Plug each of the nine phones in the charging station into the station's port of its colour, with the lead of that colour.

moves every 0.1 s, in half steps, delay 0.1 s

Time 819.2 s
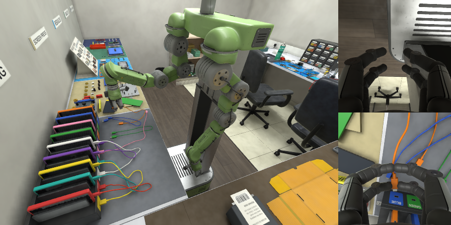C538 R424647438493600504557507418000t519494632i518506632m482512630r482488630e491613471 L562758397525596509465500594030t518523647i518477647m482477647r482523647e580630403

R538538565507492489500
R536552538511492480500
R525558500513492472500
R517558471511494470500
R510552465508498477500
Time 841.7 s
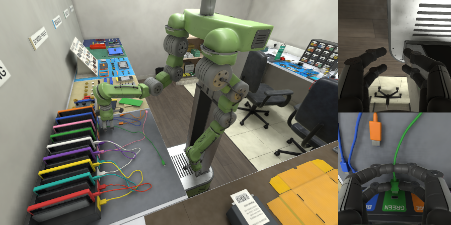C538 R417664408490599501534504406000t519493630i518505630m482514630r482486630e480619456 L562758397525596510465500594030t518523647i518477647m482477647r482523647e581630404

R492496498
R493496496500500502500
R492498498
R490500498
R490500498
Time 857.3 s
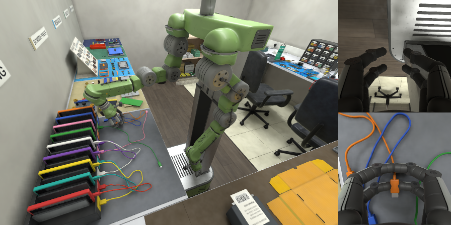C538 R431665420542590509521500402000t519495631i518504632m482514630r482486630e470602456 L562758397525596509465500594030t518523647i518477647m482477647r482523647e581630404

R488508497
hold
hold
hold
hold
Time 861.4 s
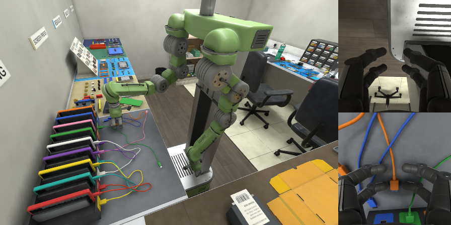C538 R428668419498600499527500404024t518480630i518520631m482520631r482480631e489619465 L562758397525596509465500594030t518523647i518477647m482477647r482523647e581630404

R502502500
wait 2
Rt500506500i500495500m500495500r500505500
hold
Rm500495500r500505500
Rt500503500i500495500m500495500r500505500
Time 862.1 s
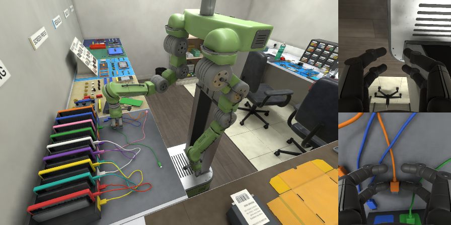C538 R428669419498600499527500404017t518484630i518517630m482517631r482483631e489619465 L562758397525596509465500594030t518523647i518477647m482477647r482523647e581630404

Rt500502500i500495500m500495500r500505500
Rt500503500i500495500m500500499r500500499
Rt500503500i500495500m500501499r500499499
Rt500504500i500495500
Ri500495500
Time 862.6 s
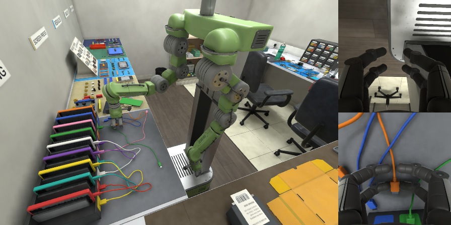C538 R428669419498600499527500404007t518487630i518511630m482516631r482484631e489619465 L562758397525596509465500594030t518523647i518477647m482477647r482523647e581630404

Rt500504500i500495500
Rt500503500i500495500
Rt500503500i500495500
Rt500504500i500495500
Ri500494499
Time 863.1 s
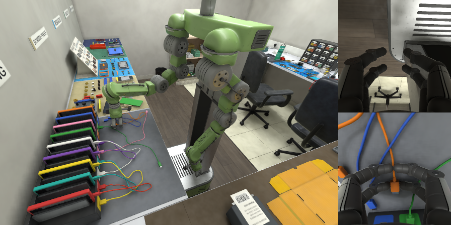C538 R428669419498600499527500404000t518491631i518506631m482516630r482484630e489619465 L562758397525596509465500594030t518523647i518477647m482477647r482523647e581630404

Rt500500499i500498499
Rt500507495i500488492m500489495r500511495
Rt500513490i500479484m500480488r500520488
Rt500518486i500473477m500474482r500526482
hold
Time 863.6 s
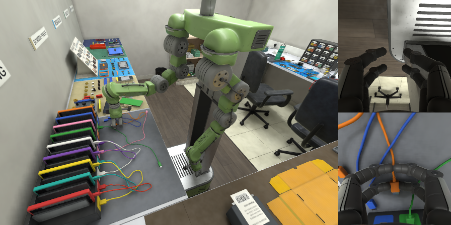C538 R428669419498600499527500404000t518492630i518504630m482514629r482486630e489619465 L562758397525596510465500594030t518523647i518477647m482477647r482523647e581630404

Rt500517487
Ri500475479
hold
hold
hold
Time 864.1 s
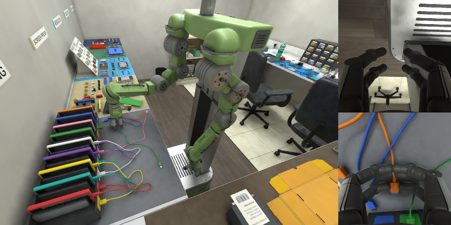C538 R428669419498600499527500404000t518493630i518504630m482513629r482486629e489619465 L562758397525596509465500594030t518523647i518477647m482477647r482523647e581630404

R506494501
R511486505
R511468505r500526482
R510454502m500475483
R504456499
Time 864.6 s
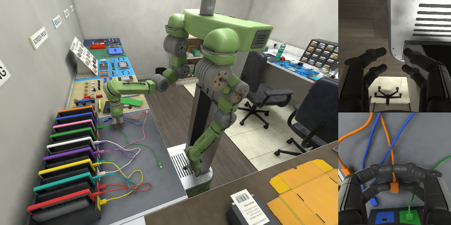C538 R430664420498600499527500404000t518493630i518504630m482513629r482486629e490618466 L562758397525596509465500594030t518523647i518477647m482477647r482523647e581630404

R502468500
R500482500
hold
hold
hold
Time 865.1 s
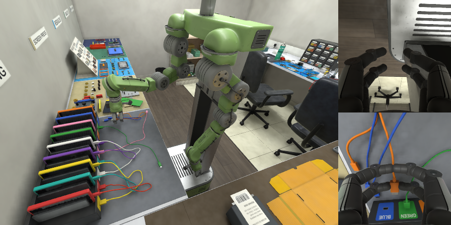C538 R430659419498600499527500404000t518493630i518504630m482513629r482486630e490614466 L562758397525596509465500594030t518523647i518477647m482477647r482523647e581630404

R497496487500498498500
R491494469
R485492445500496500500
R484496424500492500500
R489508417499492504500
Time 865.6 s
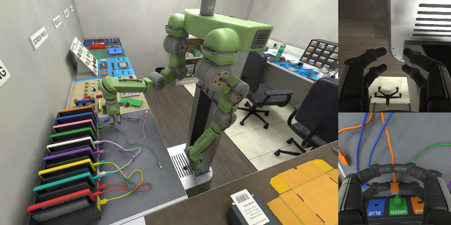C538 R428658411499600500529500404000t518493630i518504630m482513629r482486630e486612461 L562758397525596509465500594030t518523647i518477647m482477647r482523647e581630404

R494522424498494508500
R491528444496494507500
R484526465
R483518484
R487508493
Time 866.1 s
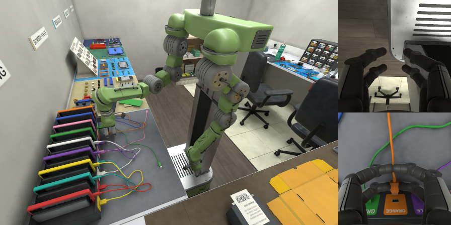C538 R424664395496600499534500406000t518493630i518504630m482513629r482486630e480612450 L562758397525596510465500594030t518523647i518477647m482477647r482523647e581630404

hold
R500500502
R501498502500500502500
hold
hold
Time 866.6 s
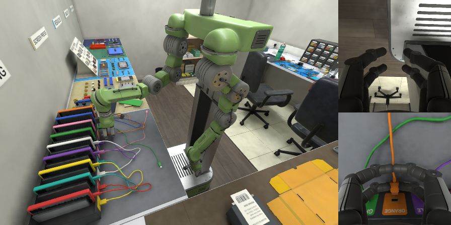C538 R423664394495600498534500406000t518493630i518504630m482513629r482486630e479612450 L562758397525596510465500594030t518523647i518477647m482477647r482523647e581630404

R501500502
hold
R498498501
R492496498
R492498498
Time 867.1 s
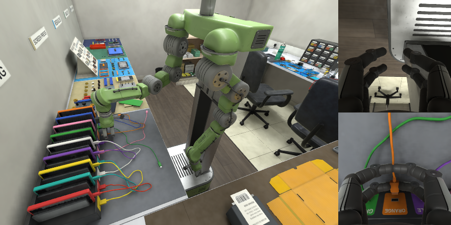C538 R422664394495600498534500406000t518493630i518504630m482513629r482486630e479612450 L562758397525596510465500594030t518523647i518477647m482477647r482523647e581630404

R492498498
R492498500
R492498500
R492498498
R490496498
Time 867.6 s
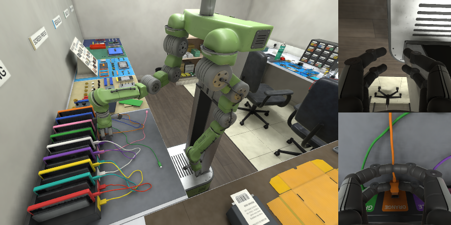C538 R420664394495600499534500406000t518493630i518504630m482513629r482486630e477611448 L562758397525596510465500594030t518523647i518477647m482477647r482523647e581630404

R492498498
R492500498
R490498498
R490498498
R488498497
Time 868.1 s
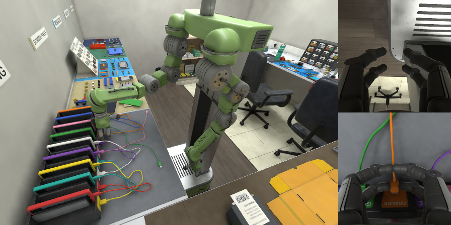C538 R418664393495600499534500406000t518493630i518504630m482513629r482486630e475610447 L562758397525596509465500594030t518523647i518477647m482477647r482523647e581630404

R486498497
R483498494
R483500494
hold
R486500497
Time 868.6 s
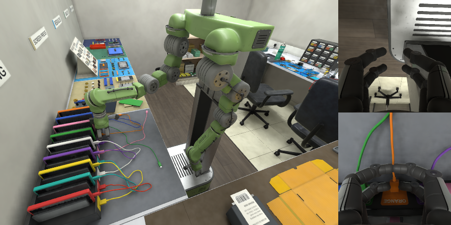C538 R416664392495600499534500406000t518493630i518504630m482513629r482486630e474609446 L563758397525596509465500594030t518523647i518477647m482477647r482523647e581630404

R490500498
R492500498
R496500499
R498500500
hold
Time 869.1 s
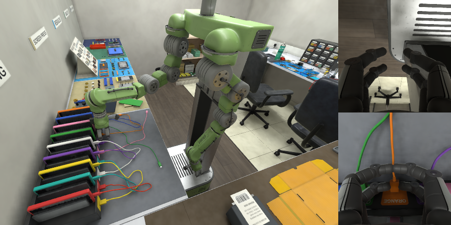C538 R416664392495600498534500406000t518493630i518504630m482513629r482486630e474610446 L562758397525596509465500594030t518523647i518477647m482477647r482523647e581630404

R498500500
hold
hold
R500500500500500500500
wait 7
Ri500475479m500476483r500526483
Rt500509492i500485487m500483489r500518489
Rt500497498i500503497m500496497r500505497
Rt500488501i500515500m500506501r500495501
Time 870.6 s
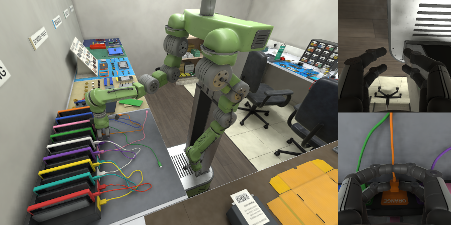C538 R416664392495600498534500406000t518492630i518504630m482513629r482486630e475610447 L562758397525596509465500594030t518523647i518477647m482477647r482523647e581630404

Rt500488501i500517500m500507501r500494501
Rt500489502i500515502m500508502r500494502
R500500502t500496500i500507501m500504501r500496501
Ri500501500r500499500
Rt500501500i500499500m500499500
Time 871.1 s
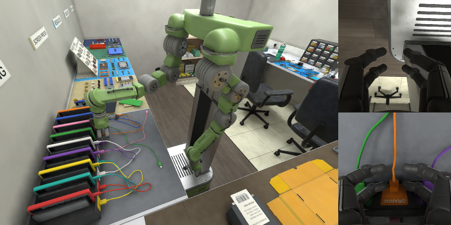C538 R416664392495600498534500406026t518479631i518521630m482521631r482480631e475610446 L562758397525596510465500594030t518523647i518477647m482477647r482523647e581630404

hold
hold
R504498501
hold
R503492503
R502484507
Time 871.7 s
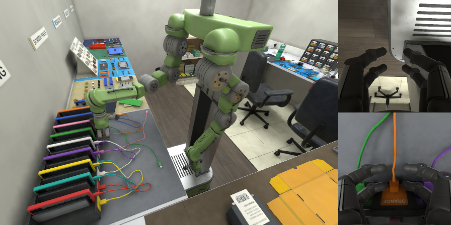C538 R417664392495600498534500406024t519480631i518520630m482520631r482480631e475610447 L562758397525596510465500594030t518523647i518477647m482477647r482523647e581630404

R500476516
R496474532499498498500
R490480557500494498500
R485488579500490500500
R483496595500488500500
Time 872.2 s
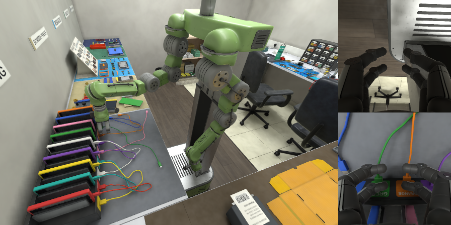C538 R415658401495600498537500407024t519480631i518520630m482520631r482480631e475609451 L562758397525596510465500594030t518523647i518477647m482477647r482523647e581630404

R482500601500488498500
R481500596502488499500
R482500584502490500500
R487500561502494500500
R493500537502496499500
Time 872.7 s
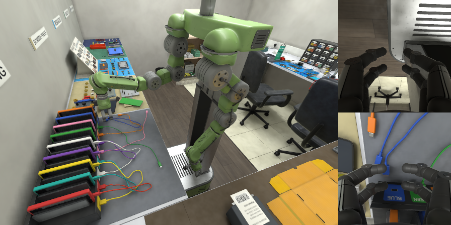C538 R410658426496600497547500411024t519480631i518520630m482520631r482480631e478613463 L562758397525596509465500594030t518523647i518477647m482477647r482523647e581630404

R498500518
hold
hold
hold
hold
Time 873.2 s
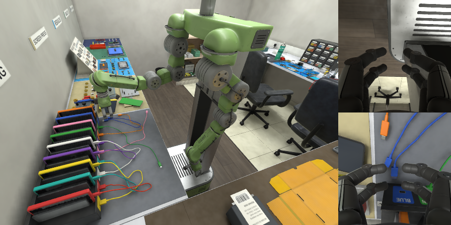C538 R409658429497600498548500412024t519480631i518520630m482520631r482480631e478613465 L562758397525596509465500594030t518523647i518477647m482477647r482523647e581630404

R502504500499502494500
R502508500501504486500
R500516500502508474500
R500522500502512466500
R500526502501510471500
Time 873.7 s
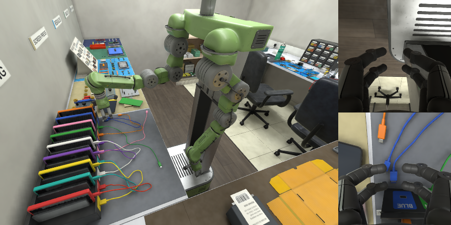C538 R410661429511599499543495410024t519480631i518520630m482520631r482480631e473609464 L562758397525596509465500594030t518523647i518477647m482477647r482523647e581630404

R500528500500506482500
R502524500500504492500
R502516500
R504508501
R501502502
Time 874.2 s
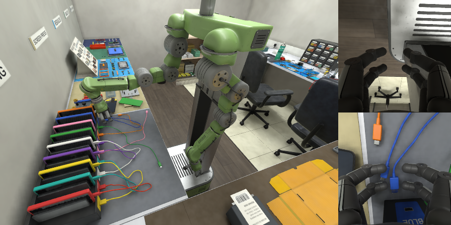C538 R410667429523597499538490408024t519480630i518520630m482520631r482480631e466607462 L562758397525596509465500594030t518523647i518477647m482477647r482523647e581630404

hold
hold
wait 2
Rt500501501i500498500m500498500r500502500
Rt500504500i500495500m500495500r500505500
hold
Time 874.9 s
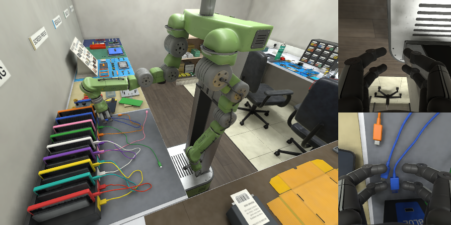C538 R410667429523597499538490408023t518481630i518520630m482519631r482480631e466607462 L562758397525596509465500594030t518523647i518477647m482477647r482523647e581630404

Rt500503500i500495500m500495500r500505500
Rt500503500i500495500m500495500r500505500
R502500500t500502501i500495500m500499500r500505500
Rt500503501i500495501m500501500r500500499
Rt500503500i500495500r500499499
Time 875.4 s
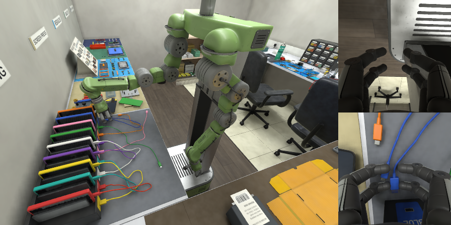C538 R410668429523597499538490408010t519486630i518512630m482515631r482485631e466607462 L562758397525596509465500594030t518523647i518477647m482477647r482523647e581630404

Rt500504500i500495500
Rt500504500i500495500
Ri500496500
Rt500503501
Rt500503500
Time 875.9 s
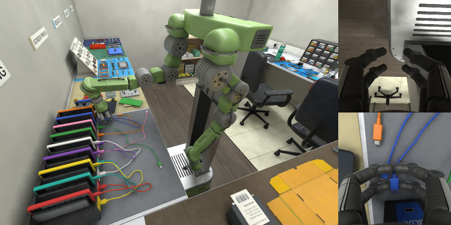C538 R410668429523597499538490408000t519492630i518506631m482516631r482484630e466607462 L562758397525596509465500594030t518523647i518477647m482477647r482523647e581630404

Rt500504500
Rt500500499i500497498m500498498r500502499
Rt500500499i500495497m500496498r500503499
Rt500500499m500496498r500504499
Rr500503499
hold
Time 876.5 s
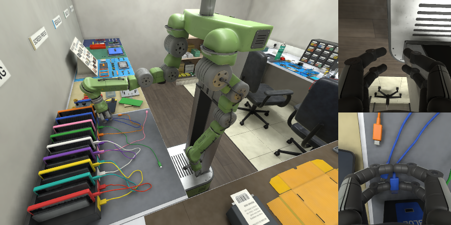C538 R410668429523597499538490408000t519492630i518505631m482514630r482485630e466607462 L562758397525596510465500594030t518523647i518477647m482477647r482523647e581630404

Rm500497499
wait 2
R503494495500502500500
R507490489502508500500
R512490478502518500500t500502499
R517494471504524501500t500501499i500497498
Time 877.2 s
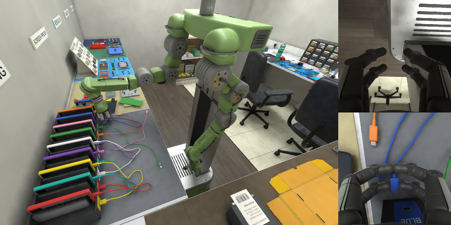C538 R411667427523597499534491406000t519492630i518505631m482514630r482485630e466606461 L562758397525596509465500594030t518523647i518477647m482477647r482523647e581630404

R517502473504522501500
R511508482502516500500
R506506491
R503502497
hold
